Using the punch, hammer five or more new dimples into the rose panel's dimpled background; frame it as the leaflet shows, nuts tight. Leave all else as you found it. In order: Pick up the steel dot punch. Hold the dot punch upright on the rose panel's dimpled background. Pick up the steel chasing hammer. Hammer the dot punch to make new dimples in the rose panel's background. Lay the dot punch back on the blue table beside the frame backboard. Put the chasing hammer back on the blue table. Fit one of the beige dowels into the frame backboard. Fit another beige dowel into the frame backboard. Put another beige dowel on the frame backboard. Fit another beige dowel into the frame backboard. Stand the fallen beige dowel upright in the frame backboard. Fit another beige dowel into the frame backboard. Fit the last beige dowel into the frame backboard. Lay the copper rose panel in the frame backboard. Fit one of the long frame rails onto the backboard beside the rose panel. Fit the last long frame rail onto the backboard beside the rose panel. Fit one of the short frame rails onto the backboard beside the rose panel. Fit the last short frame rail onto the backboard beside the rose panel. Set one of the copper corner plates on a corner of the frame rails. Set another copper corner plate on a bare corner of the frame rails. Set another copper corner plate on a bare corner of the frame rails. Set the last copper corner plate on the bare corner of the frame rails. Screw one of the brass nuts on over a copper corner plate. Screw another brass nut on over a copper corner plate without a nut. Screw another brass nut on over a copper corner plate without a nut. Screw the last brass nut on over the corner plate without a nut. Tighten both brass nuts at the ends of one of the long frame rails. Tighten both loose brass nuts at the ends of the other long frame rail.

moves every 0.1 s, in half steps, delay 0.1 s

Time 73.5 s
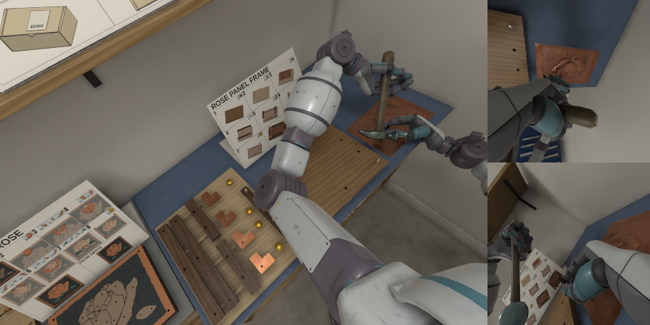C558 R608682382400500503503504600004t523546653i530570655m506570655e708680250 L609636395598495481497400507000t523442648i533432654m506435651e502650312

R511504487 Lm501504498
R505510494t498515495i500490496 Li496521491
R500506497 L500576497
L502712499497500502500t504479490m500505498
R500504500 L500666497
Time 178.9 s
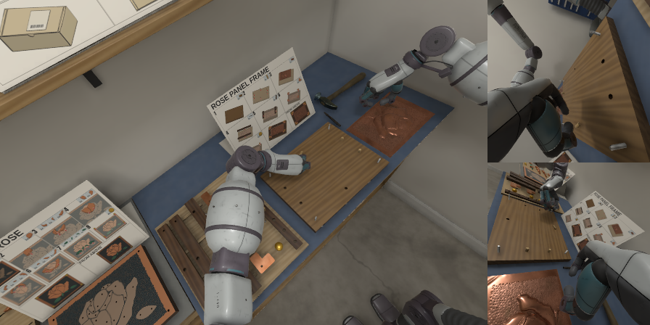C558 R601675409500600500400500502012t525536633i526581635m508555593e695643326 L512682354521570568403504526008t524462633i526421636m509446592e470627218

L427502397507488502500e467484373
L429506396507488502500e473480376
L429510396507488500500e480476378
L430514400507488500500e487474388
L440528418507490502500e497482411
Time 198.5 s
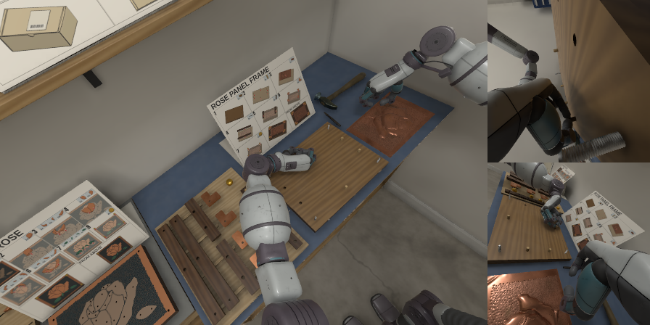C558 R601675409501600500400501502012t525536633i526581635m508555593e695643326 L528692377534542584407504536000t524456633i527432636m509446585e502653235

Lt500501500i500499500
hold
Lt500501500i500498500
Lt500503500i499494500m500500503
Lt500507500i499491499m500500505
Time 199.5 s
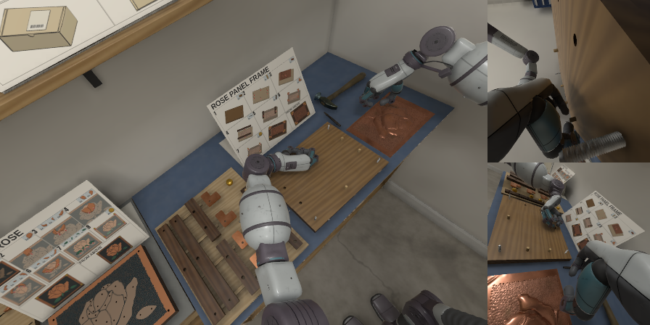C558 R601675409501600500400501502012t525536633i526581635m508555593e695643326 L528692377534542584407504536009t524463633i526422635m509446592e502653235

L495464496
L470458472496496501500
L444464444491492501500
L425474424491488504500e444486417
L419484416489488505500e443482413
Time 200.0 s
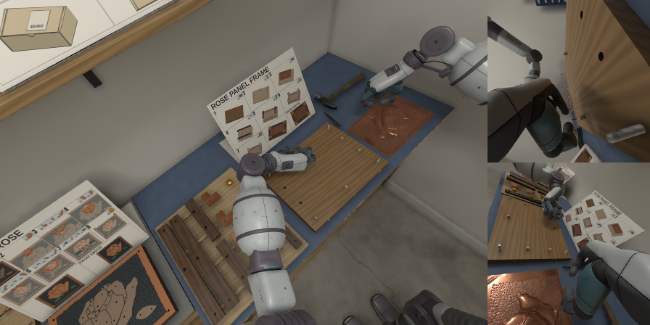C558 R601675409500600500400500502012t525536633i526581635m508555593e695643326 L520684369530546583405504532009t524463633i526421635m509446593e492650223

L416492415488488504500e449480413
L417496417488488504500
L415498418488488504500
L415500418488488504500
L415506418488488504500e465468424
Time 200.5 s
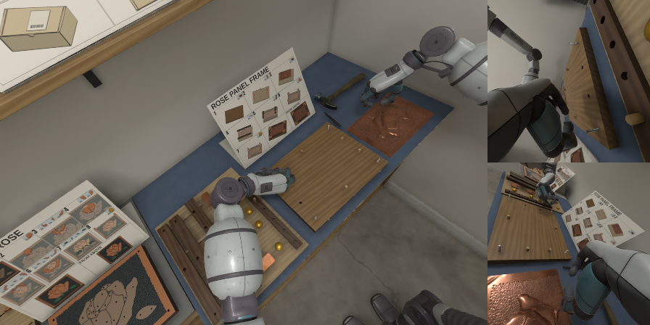C558 R601675409500600500400500502012t525536633i526581635m508555593e695643326 L496682346517557580402502519009t524463633i526421635m509446593e481645199

L418512419488488504500
L432524434491490504500
L452538451492494503500
L475528476
L491510494498498501500
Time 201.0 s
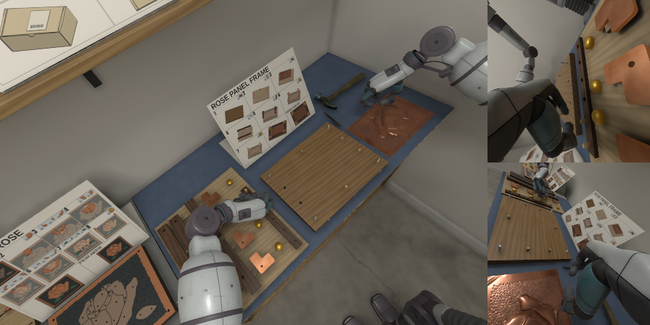C558 R601675409501600500400501502012t525536633i526581635m508555593e695643326 L478688328508564576401500511009t524463633i526422635m509446593e476640186

hold
L502500499498500501500
L500502500
L501514509
L503528515
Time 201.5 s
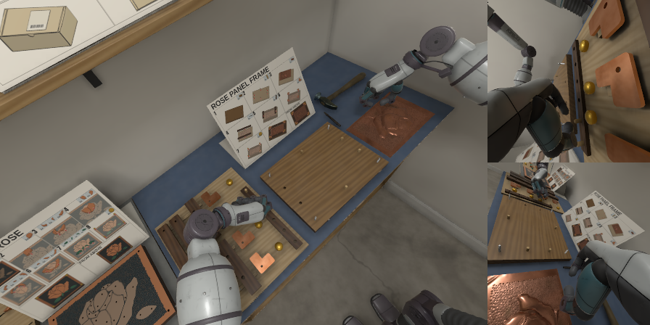C558 R601675409501600500400501502012t525536633i526581635m508555593e695643326 L478689328508565576401499510009t524463633i526421635m509446593e477640187

L502530513
L500520507
L500510503
L500504500
hold
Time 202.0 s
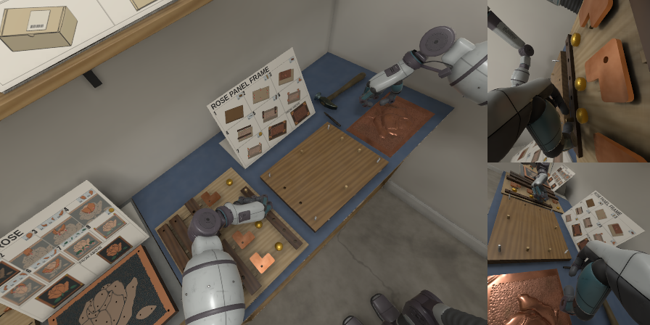C558 R601675409501600500400501502012t525536633i526581635m508555593e695643326 L478695330508565576401500511009t524463633i526421635m509446593e479642190

Lt500498500i500502500
Lt500495500i501505500
hold
Lt500496500i501505500
Li500505500
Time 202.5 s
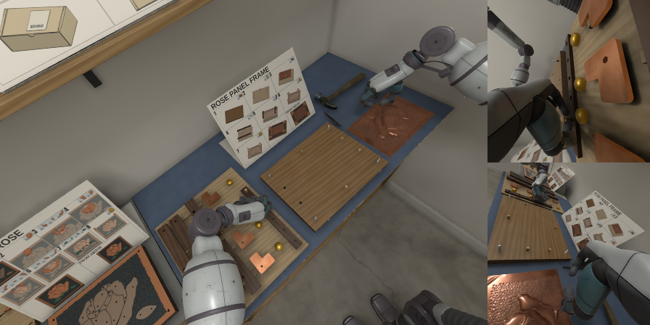C558 R601675409501600500400501502012t525536633i526581635m508555593e695643326 L478695330508565576401500510002t524458633i527426635m509446593e478642190

Lt500498500i500505500
Lt500497500i500505500
Lt500496500i501505500
Lt500499500i500501500
Lt500499498i500502498m500500499
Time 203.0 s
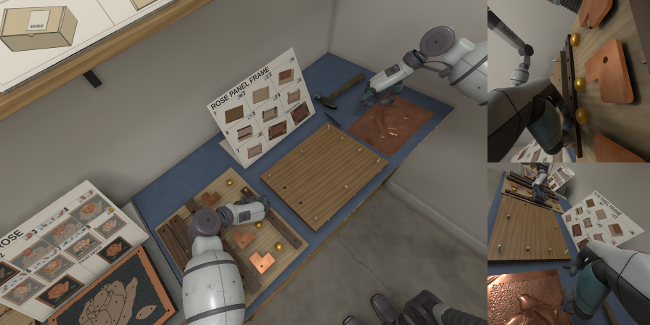C558 R601675409501600500400501502012t525536633i526581635m508555593e695643326 L478695330508565576401500510000t524456634i527432636m509446593e478642190

Lt501497498i501504497m500500496
hold
Lt500496499m500500496
Li501505498m500500496
Lm500500496
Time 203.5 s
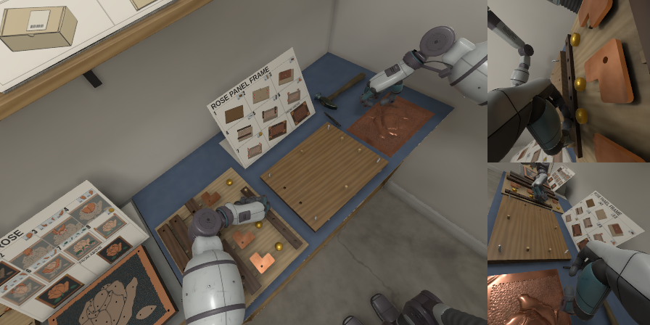C558 R601675409501600500400501502012t525536633i526581635m508555593e695643326 L478695330508565576401500510000t524456633i528432636m509446588e478642190

Lt500496498m500500496
hold
Lm500500496
hold
Lm500500497
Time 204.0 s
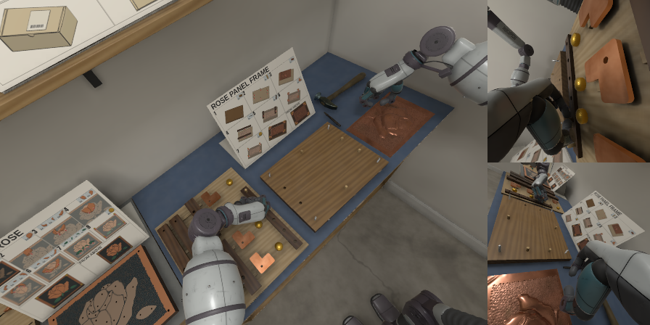C558 R601675409501600500400501502012t525536633i526581635m508555593e695643326 L478695330508565576401500510000t524456634i528432636m509446582e478642190

Lm500499497
L498502501
hold
hold
hold
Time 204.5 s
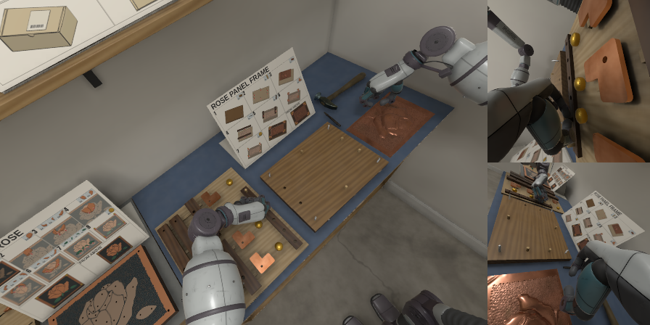C558 R601675409501600500400501502012t525536633i526581635m508555593e695643326 L478695330508565576401500510000t524456633i528432636m509445579e479642190

L500486500
L500470500
L501446502e481478491
L510436503500502500500
L541444515502512499500
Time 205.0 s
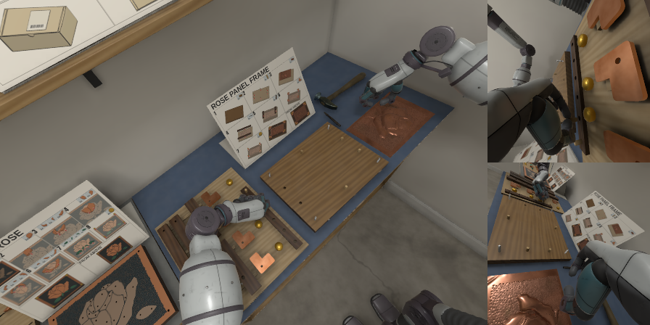C558 R601675409501600500400501502012t525536633i526581635m508555593e695643326 L478686331507565576401499510000t524456633i528432636m509445579e475639188

L573466526502522499500
L592484534504526499500
L595498535504526499500e515516551
L583520529503522498500
L564534523502518499500
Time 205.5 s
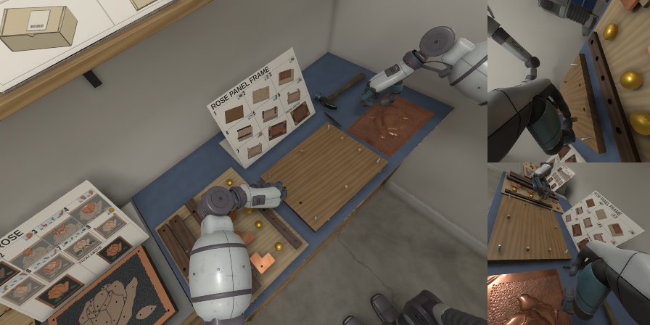C558 R601675409501600500400501502012t525536633i526581635m508555593e695643326 L500681338523562575405499530000t524456633i528432636m509445579e478642200

L535546511
L511544505500504500500
L502532499
hold
hold
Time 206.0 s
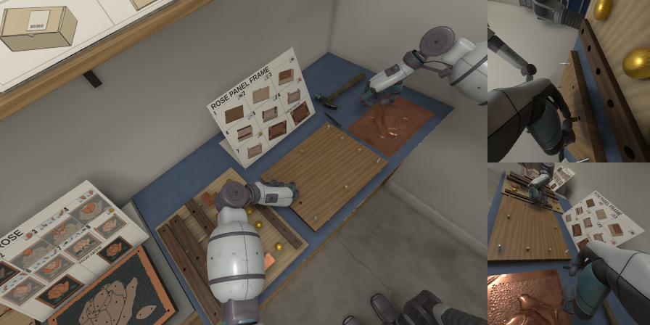C558 R601675409501600500400501502012t525536633i526581635m508555593e695643326 L507690340528562573407500536000t524456633i528432636m509445579e482646204

hold
L502502499503500498500
L503506500505500494500t502496499
L503512500505500494500
L503514500
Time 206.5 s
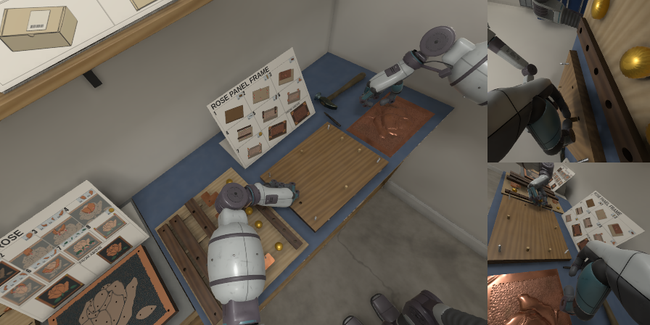C558 R601675409501600500400501502012t525536633i526581635m508555593e695643326 L507691340530560575407501536000t524456633i528432636m509445579e484647203

hold
hold
hold
L499506498
L499512498t500497499i500503498
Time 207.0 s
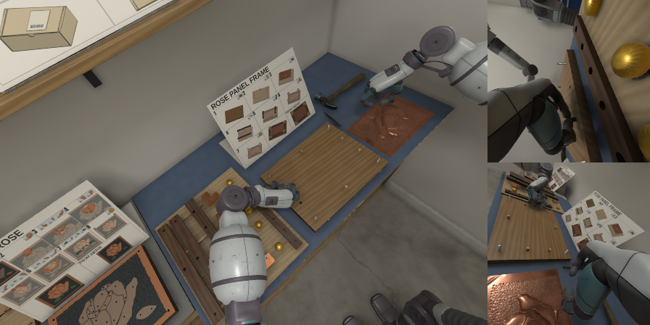C558 R601675409501600500400501502012t525536633i526581635m508555593e695643326 L507693340530559575407502536000t525456634i528432636m509445579e484648203

L500510500t500499499i500501499
Lt500501500i500499500
hold
Lt500501500i500499500
Lt500502500i500498500
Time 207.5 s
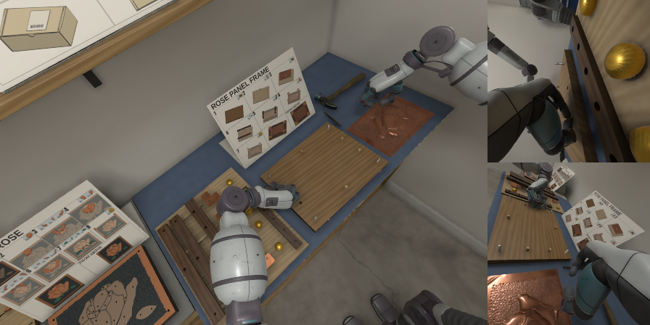C558 R601675409501600500400501502012t525536633i526581635m508555593e695643326 L507694340530559575407502536000t525457634i528431636m509445579e485648203

Lt500504500i500496500m500500502
Lt500506500i499492500m500501507
Lt499506500i498492500m500502509
Lt499503499i499494499m500501509
Lt499500499m499500507
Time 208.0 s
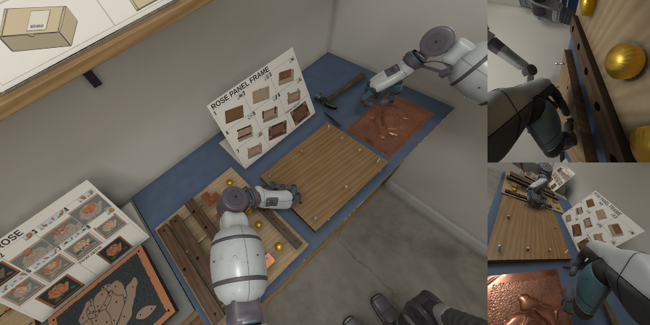C558 R601675409501600500400501502012t525536633i526581635m508555593e695643326 L507694340530559575407502536008t525463634i526423636m509446586e485648203

Lt500499500
L500498500m500499503
L500480500
L496462501500498500500
L473452497498488501500e476478481
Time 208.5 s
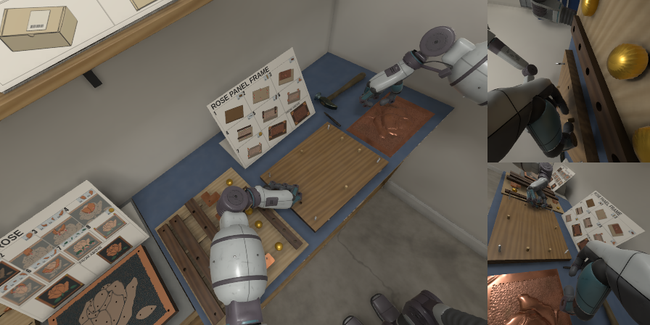C558 R601675409501600500400501502012t525536633i526581635m508555593e695643326 L507691340530559575407502536009t524462633i526421635m509446593e484647203

L449456495497478502500
L420470492496466501500
L404488491496458501500
L395498492494456502500
L399504494495458504500
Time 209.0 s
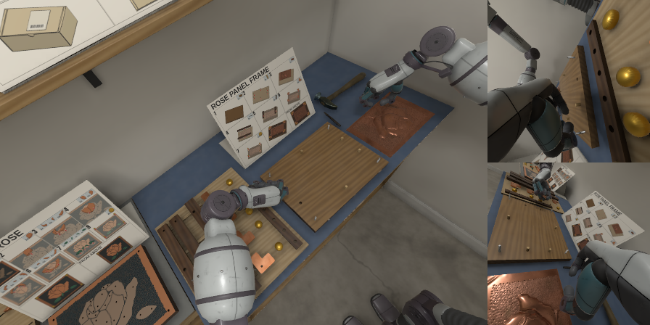C558 R601675409500600500400500502012t525536633i526581635m508555593e695643326 L488683339507562578400501508009t524462633i526421635m509445593e478642192

L419522495497464502500
L442536495498474501500e501500482
L470528497498486501500
L490510500
hold
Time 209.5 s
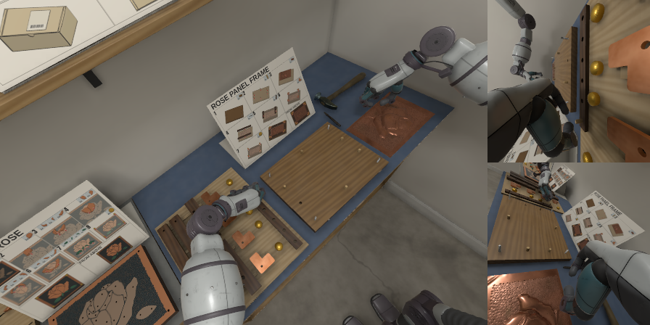C558 R601675409501600500400500502012t525536633i526581635m508555593e695643326 L470689338488565575401500485009t524462633i526421635m509445593e478641188

hold
hold
hold
L499514508
L497528517
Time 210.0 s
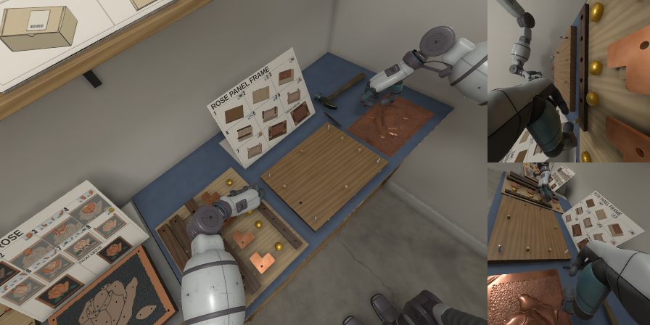C558 R601675409501600500400501502012t525536633i526581635m508555593e695643326 L470690338488564575401499485009t524462633i526421635m509445593e478642189

L498530514
L498522507
hold
hold
Lt500499500i500501500
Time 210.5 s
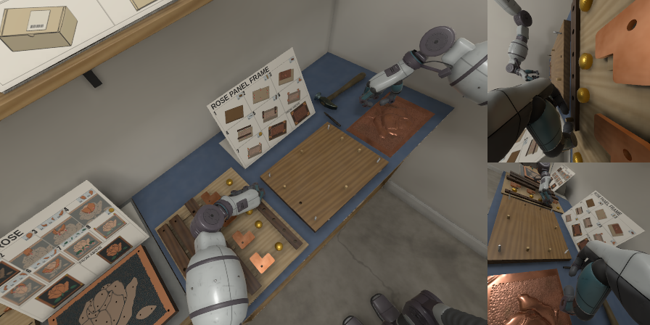C558 R601675409501600500400501502012t525536633i526581635m508555593e695643326 L470695340488564576401500485009t524462633i526421635m509445593e480644192

Lt500495500i500505500
L500502500
Li500505500
Lt500497500i501505500
hold
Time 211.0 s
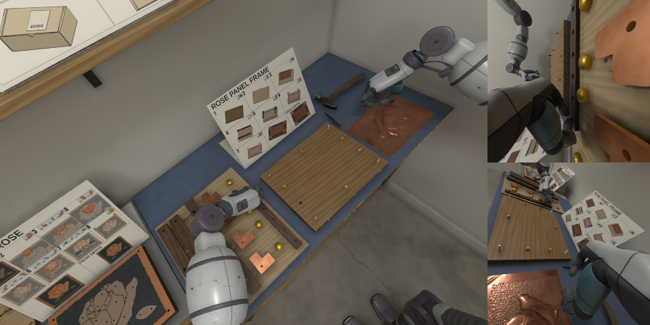C558 R601675409501600500400501502012t525536633i526581635m508555593e695643326 L470695340488565575401499485001t524457634i527427635m509445593e480644192

Lt500497499i501505500
Lt499496500i500505501
Lt500496500i500505500
Lt500500499i500501498
Lt501498498i501503497m500500497
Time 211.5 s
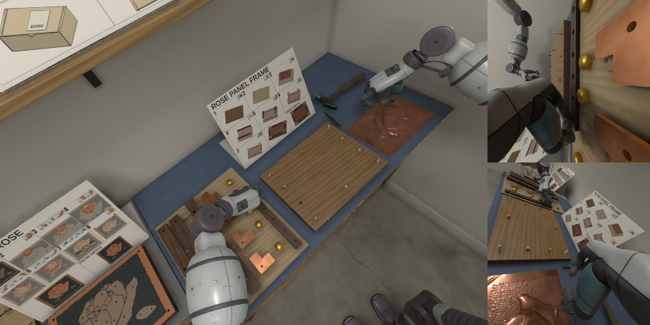C558 R601675409501600500400501502012t525536633i526581635m508555593e695643326 L470695340488565575401499485000t524455634i527431637m509445593e480644192

Lt501497497i501504496m500501496
Lt501496498i501505498
Lm500500496
Lm500500496
Lm500500496
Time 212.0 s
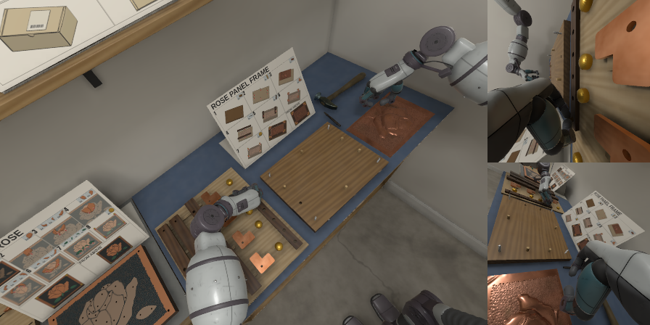C558 R601675409501600500400501502012t525536633i526581635m508555593e695643326 L470695340488565575401499485000t524456633i527431636m509446587e480644192

Lm500500496
L500498500
L500486500m500500496
L500470500
L506444498m500499497
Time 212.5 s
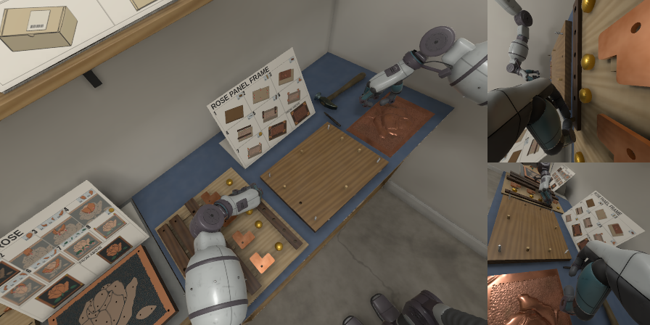C558 R601675409501600500400501502012t525536633i526581635m508555593e695643326 L470692340488564575401499485000t524456633i527431636m509446581e479643191

L520430493500502500500
L553440481503512500500
L591466468502520499500e493492470
L610486464502524499500e500500470
L613492465503526500500e507506475
